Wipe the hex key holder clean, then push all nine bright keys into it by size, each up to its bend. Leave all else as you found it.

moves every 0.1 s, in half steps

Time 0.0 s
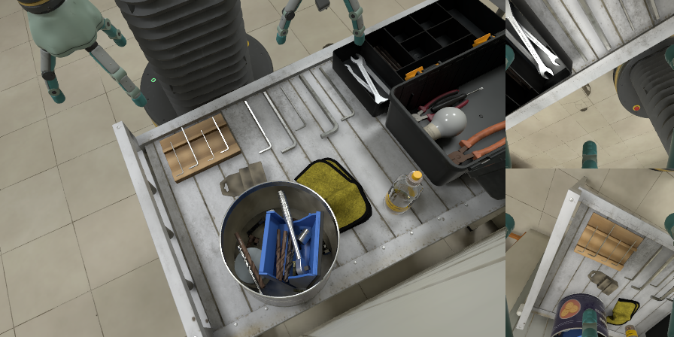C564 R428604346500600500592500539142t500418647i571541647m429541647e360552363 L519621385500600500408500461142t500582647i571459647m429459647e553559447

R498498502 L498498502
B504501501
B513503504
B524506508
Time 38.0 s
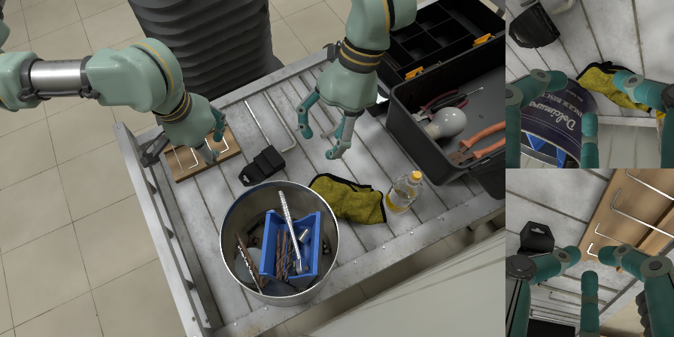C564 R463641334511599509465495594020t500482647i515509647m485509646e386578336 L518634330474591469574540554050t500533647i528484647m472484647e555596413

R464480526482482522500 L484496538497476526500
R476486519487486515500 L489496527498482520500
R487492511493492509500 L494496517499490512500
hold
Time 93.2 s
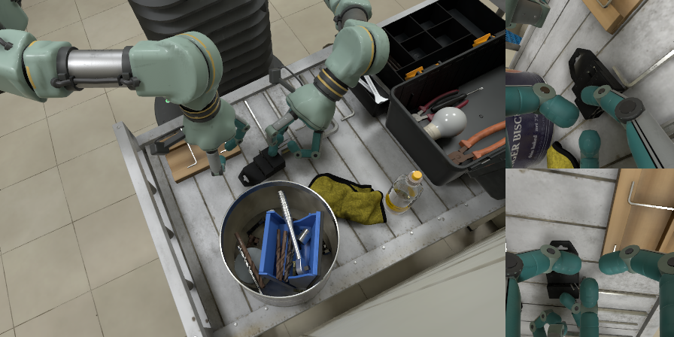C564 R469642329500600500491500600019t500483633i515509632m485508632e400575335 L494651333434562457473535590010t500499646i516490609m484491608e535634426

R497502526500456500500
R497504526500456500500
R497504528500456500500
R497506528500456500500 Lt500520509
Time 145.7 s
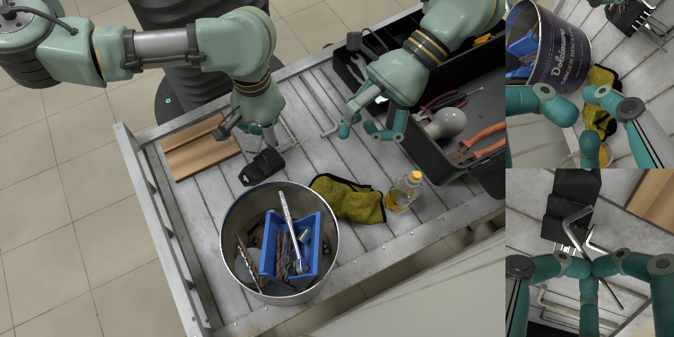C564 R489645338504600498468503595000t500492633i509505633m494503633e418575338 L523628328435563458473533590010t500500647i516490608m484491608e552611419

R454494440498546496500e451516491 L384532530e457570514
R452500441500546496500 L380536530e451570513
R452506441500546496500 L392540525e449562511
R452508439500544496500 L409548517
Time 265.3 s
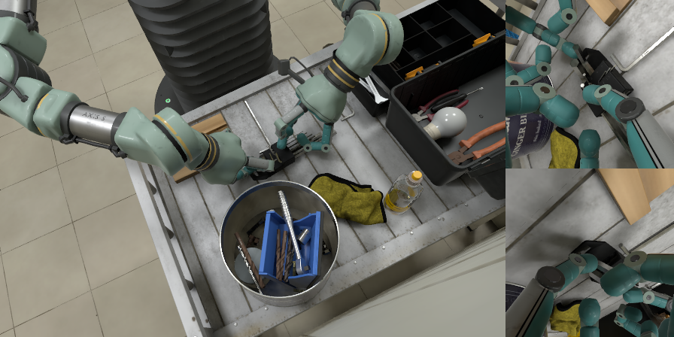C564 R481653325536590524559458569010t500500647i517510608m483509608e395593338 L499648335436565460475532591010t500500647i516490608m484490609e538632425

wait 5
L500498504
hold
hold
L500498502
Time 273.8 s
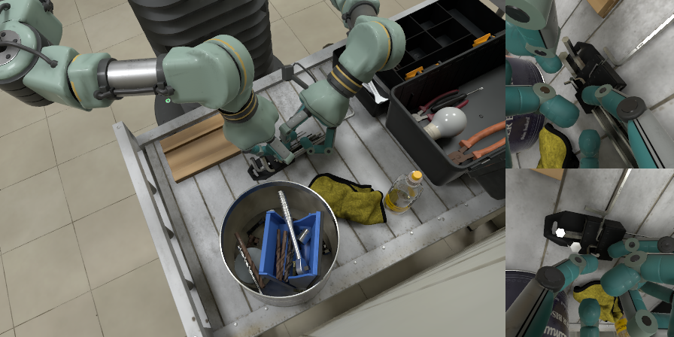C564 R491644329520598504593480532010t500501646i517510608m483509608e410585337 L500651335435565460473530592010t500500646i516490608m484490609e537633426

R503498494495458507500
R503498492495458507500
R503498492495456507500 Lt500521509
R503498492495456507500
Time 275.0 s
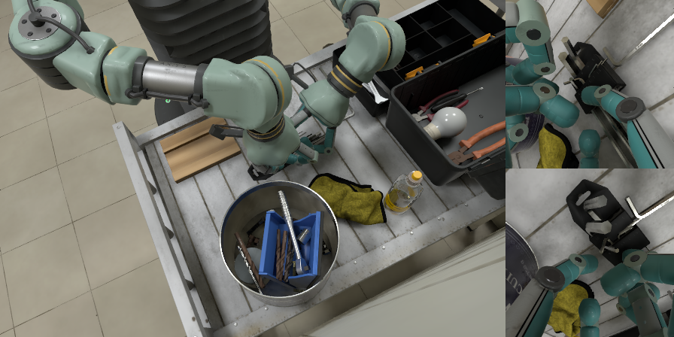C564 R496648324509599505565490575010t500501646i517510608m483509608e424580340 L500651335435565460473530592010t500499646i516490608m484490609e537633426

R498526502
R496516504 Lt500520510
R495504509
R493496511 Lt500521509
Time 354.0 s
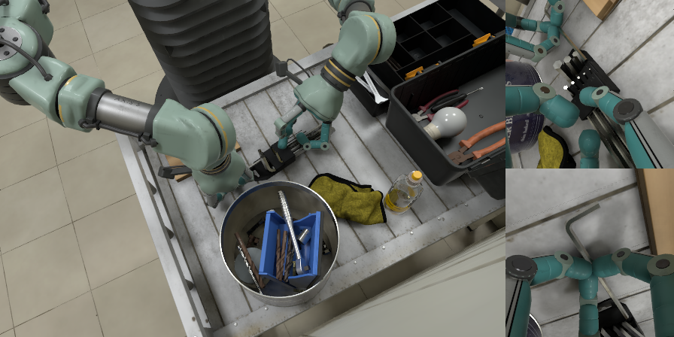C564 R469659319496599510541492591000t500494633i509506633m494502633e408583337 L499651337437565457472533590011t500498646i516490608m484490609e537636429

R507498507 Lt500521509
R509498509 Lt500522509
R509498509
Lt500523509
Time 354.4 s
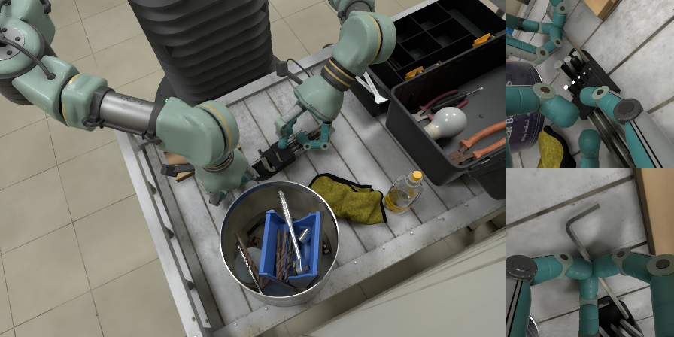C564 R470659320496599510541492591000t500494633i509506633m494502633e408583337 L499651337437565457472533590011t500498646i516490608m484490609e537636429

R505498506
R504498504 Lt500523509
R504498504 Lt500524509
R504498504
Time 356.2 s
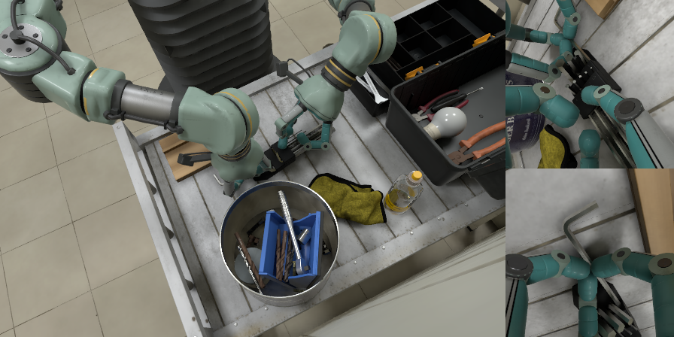C564 R477659324496599510541492591004t500490632i510505632m492502631e414584338 L499651337438565456472534590010t500499646i516490608m484490609e537635429

Rt500491501i507505501m490509502
Rt500497500i503502500m492509502
Rm493508502
R503498506m495508503
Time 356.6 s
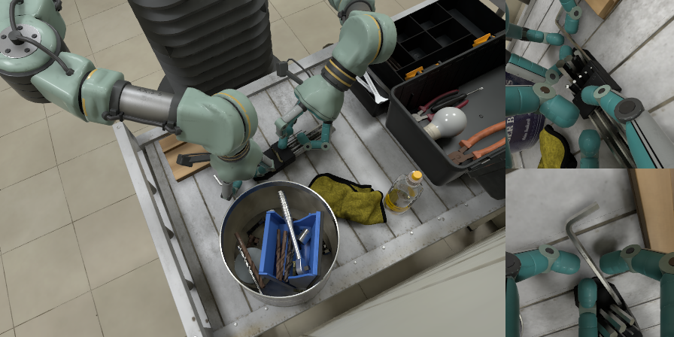C564 R477659324496599510542492591020t500482632i516509632m484507631e414584338 L499651337438565456472534590010t500499646i516490608m484490609e537635429

R503490506m496508503
R501482506
R490468501498498498500m498508502
R473460493497500494500m499507502
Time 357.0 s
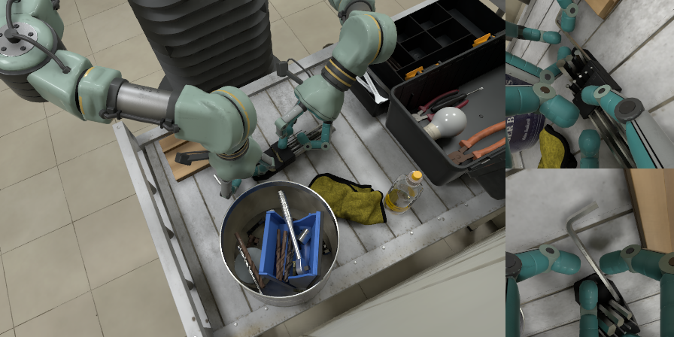C564 R476657324497599510542492591023t500482632i516509632m481510633e413582338 L499651337437565456472534590010t500500646i516490608m484490609e537635429

R444460480495504490500m500505501
R420468468493508487500m502498500
R423478470493510487500m503495499
R441484476495508488500m503495499 Lt500524508
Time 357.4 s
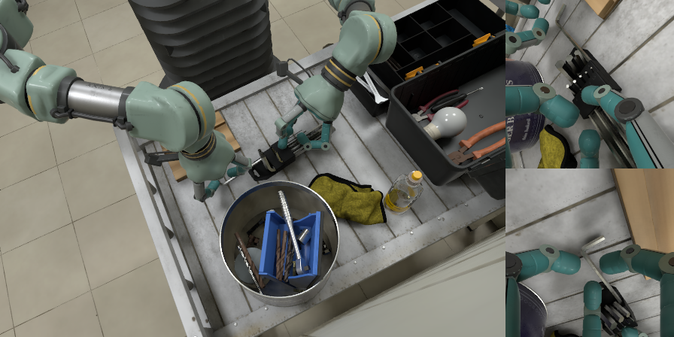C564 R465651320504600506544493589023t500482632i516509632m482513634e397579336 L499651337438565456472534590010t500499646i516490608m484490609e537635429

R469490487
R485496495m501498499
hold
Lt500523509
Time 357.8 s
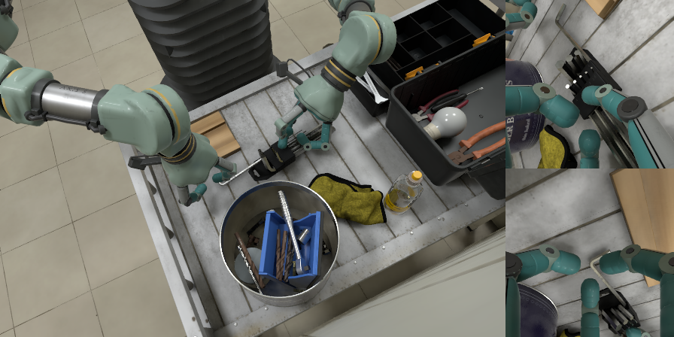C564 R461651318507600505546492589021t500482632i516509632m484509633e391579336 L499651337438565457472533590010t500500645i516490608m484490609e537635429

Lt500522509
hold
Rt500509503i496498502m503498502
Rt500523507i497500515m501499514
Rt500538503i498502520m499500521
Rt500542493i499504518m500499517
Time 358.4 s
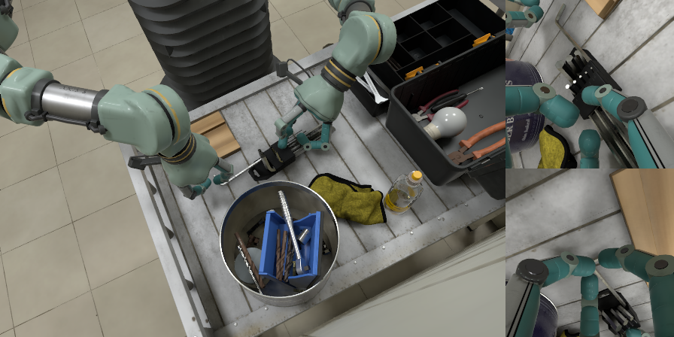C564 R461651318507600505546492589012t500504640i515510647m483509647e391579336 L499651337438565457472533590010t500500645i516490608m484490609e537635429

Rt500529490i497501508 Lt500521509
Rt500513493
Rt500503499i497499500m504498500
Rt500497503i497498497m503498497
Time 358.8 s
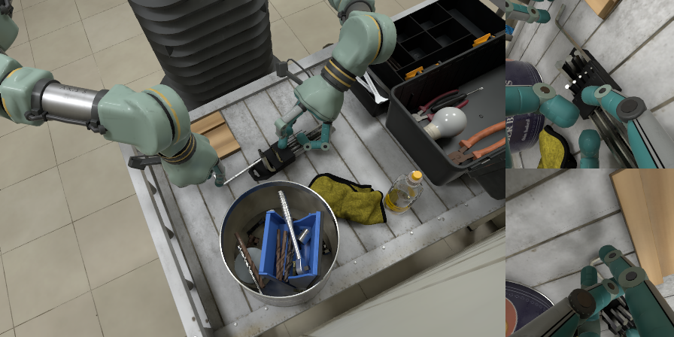C564 R461651318507600505546492589028t500531631i513512655m485508655e391579336 L499651337438565457472533590010t500500645i516490608m484490609e537635429

Rt500490507i496496486m505498486
Rt500474515i500496467m502499468 Lt500521510
Rt500476511i507500459m495504460
Rt500478509i509504468m491506469 Lt500522510
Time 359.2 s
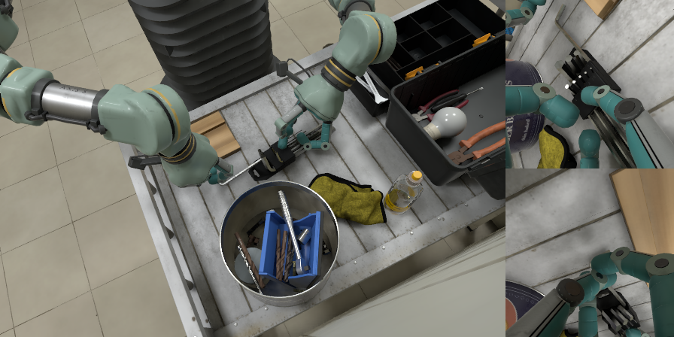C564 R461650318507600505546492589014t500518639i513505628m487504628e391579336 L499651337438565457472533590010t500499646i516490608m484490609e537635429

Rt500484507 Lt500523509
R500498500t500492503i503503497m497503497 Lt500524509
Ri502501498m499501498
R500500502 Lt500525509
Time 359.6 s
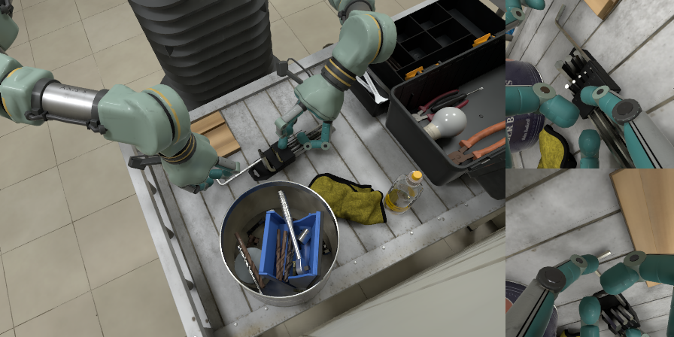C564 R461650318507600505546492589010t500501647i516510610m483510610e391579336 L499651337437565456472534590011t500498647i516490608m484490609e537635429

R500510502
R500520504 Lt500525509
R500528504 Lt500525509
R503530506500502498500
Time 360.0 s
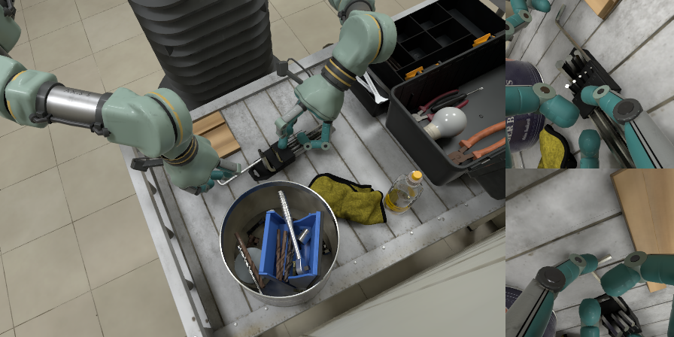C564 R461653318507600505546492589010t500500647i517510608m484509608e392581336 L499651337438565456472534590010t500499647i516490608m484490609e537635429

R507522507 Lt500525509
R511510509
R515500513
R520498514500502500500 Lt500526509
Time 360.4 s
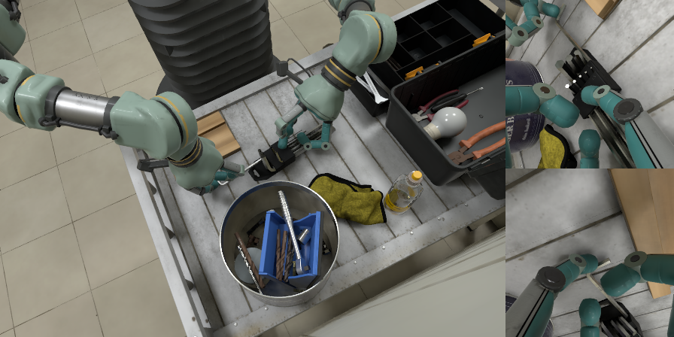C564 R463656319508600505547492588010t500500647i517510608m484510608e392583336 L499651337438565456472534590010t500499647i516490608m484490609e537635429

R520500516
R518500514 Lt500525508
R511500509t500500499
hold
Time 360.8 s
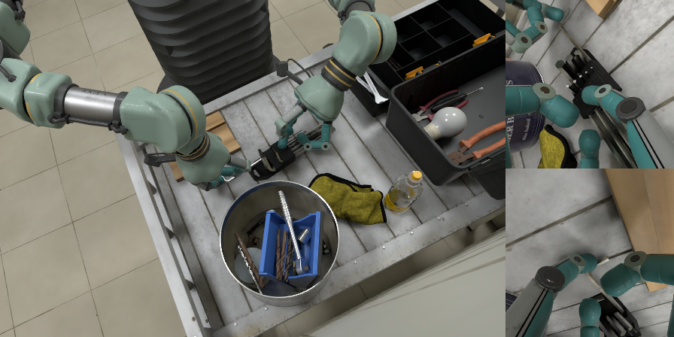C564 R466656321508600505547492588010t500499647i517510608m484510608e395583336 L499651337438565456472534590010t500500646i516490608m484490609e537635429

Rt500501499 Lt500524509
hold
Lt500523509
R502498502500502498500
R505498506502508496500
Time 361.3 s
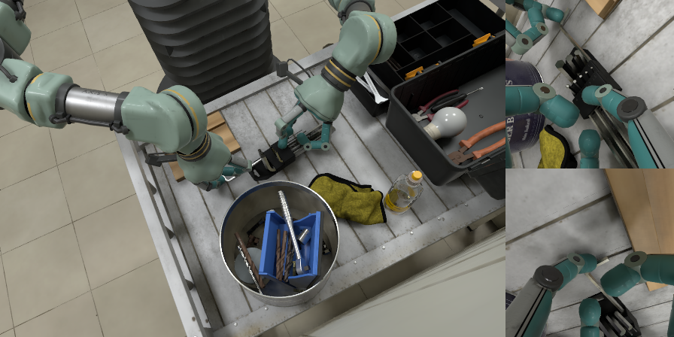C564 R466656322508600505548492587010t500499647i517510608m484510608e395583336 L499651337438565457472533590010t500500646i516490608m484490609e537635429

R509498507501518492500t500502500
R513500511503526490500
R516500515503532486500 Lt500522509
R518500516504536483500
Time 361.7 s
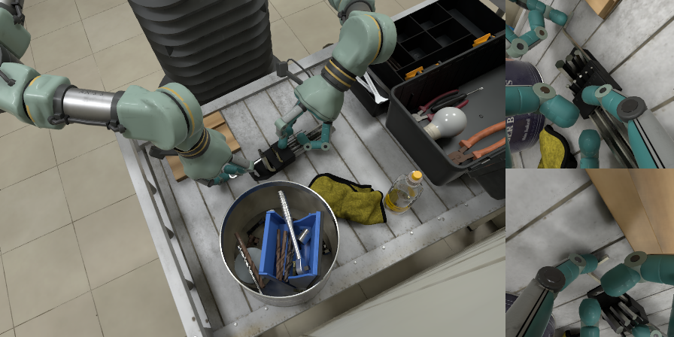C564 R468656323516599505560487579010t500500647i517510608m484510608e392586337 L499651337438565457472533590010t500500646i516490608m484490609e537635429

R520500516504538483500t500501499
R520500516504538483500e482522506
R520500516504536483500
R518500514503532486500
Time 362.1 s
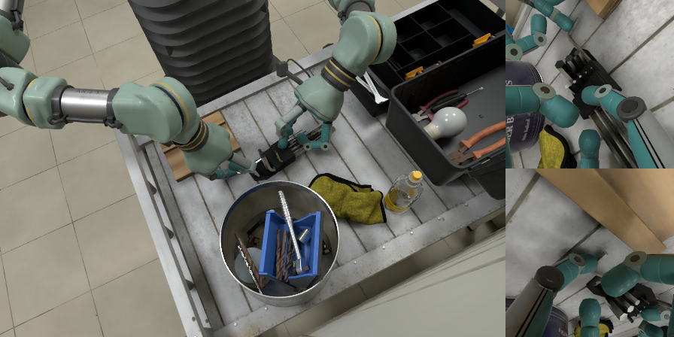C564 R472656326526596503575478563010t500500647i517510608m484510608e389590338 L499651337438565457472533590010t500500646i516490608m484490609e537635429

R515500513503526488500 Lt500522510
R509500509501516492500
hold
R502498502
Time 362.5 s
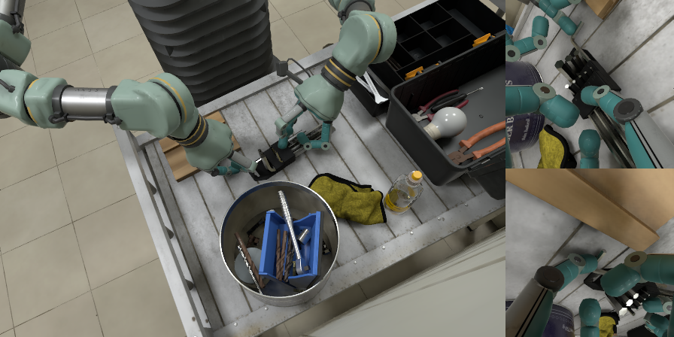C564 R473656327531595501579474555010t500500647i517510608m484510608e387593338 L499651337438565457472534590010t500499646i516490608m484490609e537635429

hold
hold
R506498503
R511500509 Lt500524509
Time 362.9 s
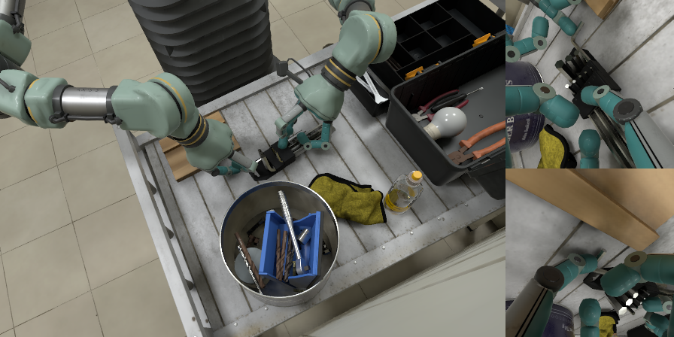C564 R474656327531595501579474555010t500500647i517510608m484510608e387593338 L499651337438565456472534590010t500499646i516490608m484490609e537635429

R517500512
R520500514
R520498514
R517498512
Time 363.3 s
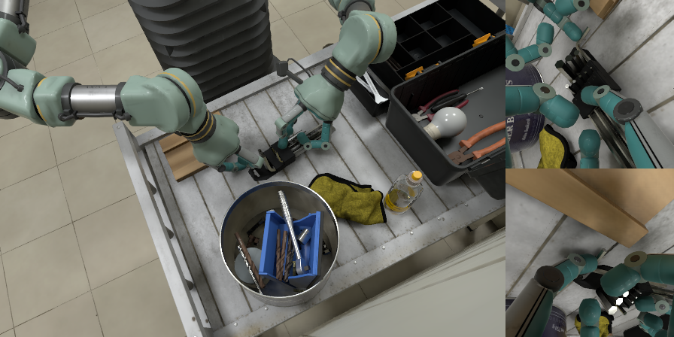C564 R477656329531595501579474555010t500500647i517510608m484510608e389593338 L499651337438565456472534590010t500499647i516490608m484490609e537635429

hold
hold
hold
R504500504t500501500
R509500505 Lt500525508
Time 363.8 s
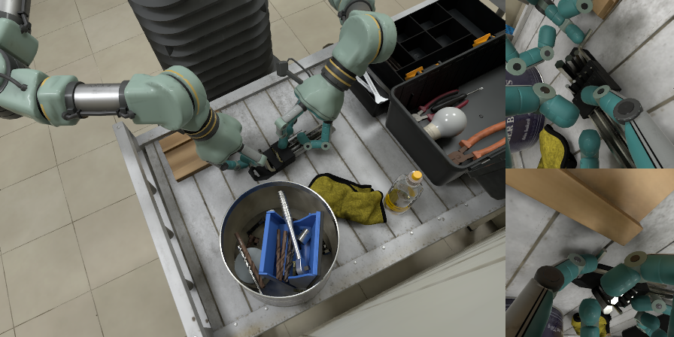C564 R478656330531595501579474555010t500500647i517510608m484510608e391593338 L499651337438565456472534590010t500499647i516490608m484490609e537635429

R513500509
R515500511
R515500511 Lt500523509
R513500511
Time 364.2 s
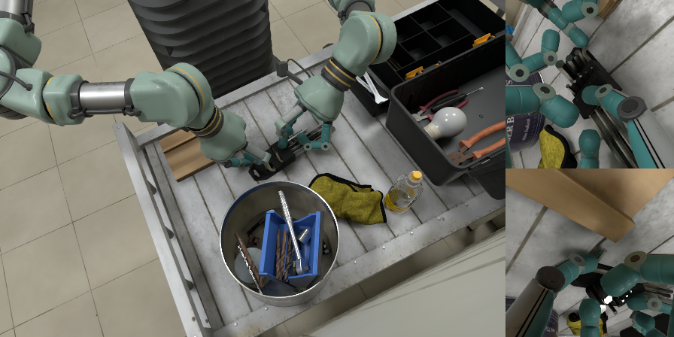C564 R480656331531595501579474555010t500500647i517510608m484510608e392594338 L499651337438565457472534590010t500500646i516490608m484490609e537635429

hold
hold
Lt500522509
R504500502500500500500t500502499m500501501
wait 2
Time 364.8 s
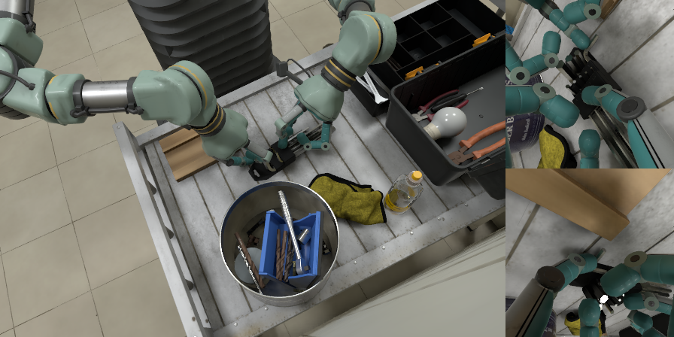C564 R481656332531595501579474555010t500500647i517510608m484509608e393594338 L499651337438565457472533590010t500500646i516490608m484490609e537635429

hold
R509500505 Lt500522509
R513500509
R517500512 Lt500521509
R519502512t500503498
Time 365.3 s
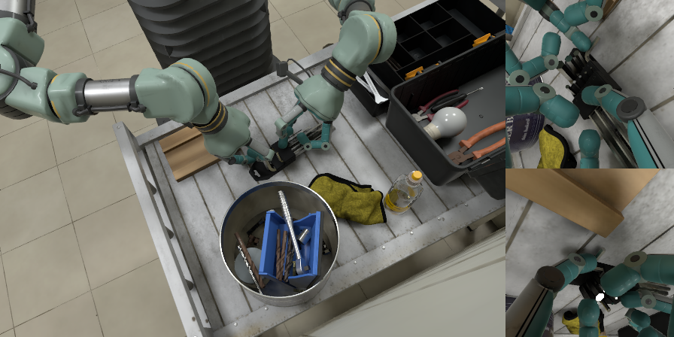C564 R482656333531595500579474555009t500500647i517510608m484508607e394594338 L499651337438565457472533590010t500500646i516490608m484490609e537635429

R515504511t500503498
Rm499502502
hold
hold
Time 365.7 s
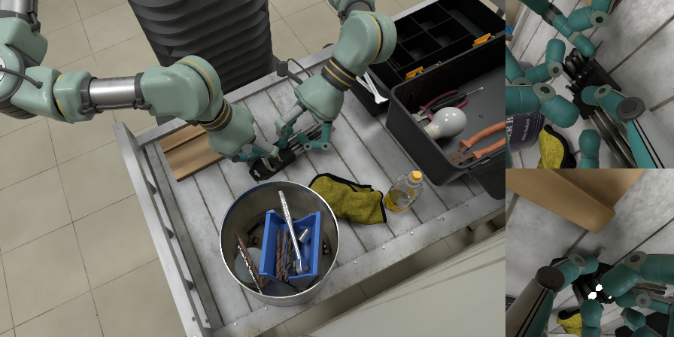C564 R484656334531595500579474555011t500501646i517510608m484511608e395594338 L499651337438565457472533590010t500500646i516490608m484490609e537635429

Rm499500502
R500502502 Lt500521510
R496498500
R494494501t500501500m499499501
R493492507502500502500t500501500m500498500 Lt500523509
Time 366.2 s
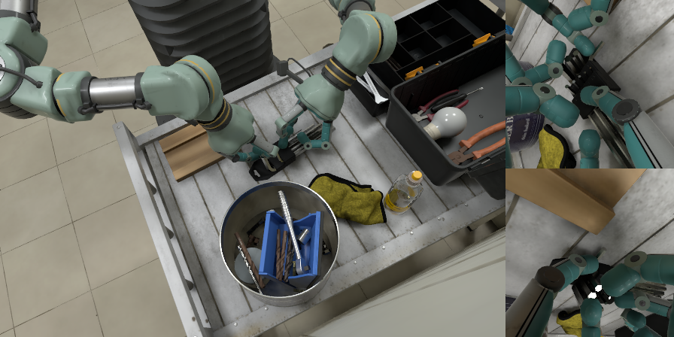C564 R483656334531595500579474555011t500501646i517510608m483511610e395594338 L499651337437565457472533590011t500498647i516490608m484490609e537635429

R493492513503500506500t500499500
R492492523505500508500t500498501 Lt500524509
R493492531505498510500m500500499
R493492531505498510500
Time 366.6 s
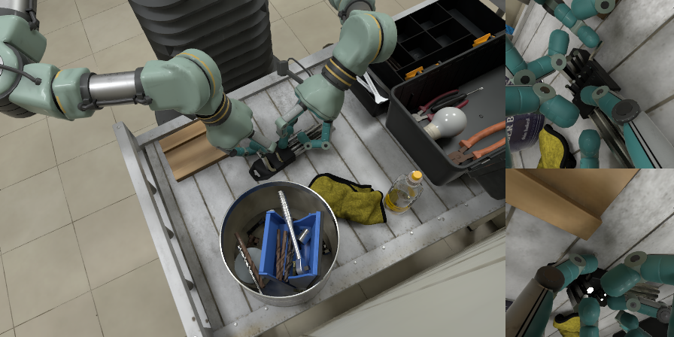C564 R482655337527596503580476555010t500500647i517510608m483509609e396593338 L499651337437565456472534590011t500498647i516490608m484490609e537635429

R494494525505498508500m500500499
R497502514 Lt500525509
R499508508
R498514502
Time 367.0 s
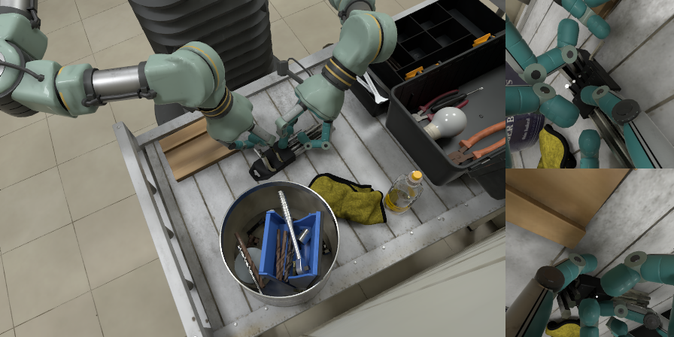C564 R481655341524597505580477555010t500500647i517510608m483509608e397592338 L499651337437565456472534590010t500499647i516490608m484490609e537635429

R500514500 Lt500525508
R502510496
R505504493 Lt500526508
R503498494 Lt500523508
